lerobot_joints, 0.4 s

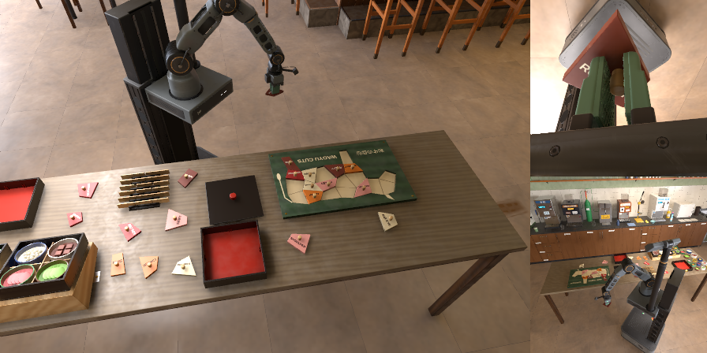R joints -48 38 111 -1 31 -7, 344 317 84, 0 -1 -100, 82 -57 1, 12. Torso joints 564. Base. Camera 1139 -887 1148, -37 52 -77, 82 58 0
{"j1.pos": -48.1, "j2.pos": 38.2, "j3.pos": 110.8, "j4.pos": -0.5, "j5.pos": 31.3, "j6.pos": -7.0, "grip.pos": 13, "t1.pos": 564.4, "forward.pos": 0.0, "left.pos": 0.0, "turn_left.pos": 0.0}

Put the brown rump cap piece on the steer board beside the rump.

{"j1.pos": -47.7, "j2.pos": 38.3, "j3.pos": 110.6, "j4.pos": -0.2, "j5.pos": 31.3, "j6.pos": -7.7, "grip.pos": 0, "t1.pos": 564.4, "forward.pos": 67.8, "left.pos": -5.3, "turn_left.pos": -9.3}
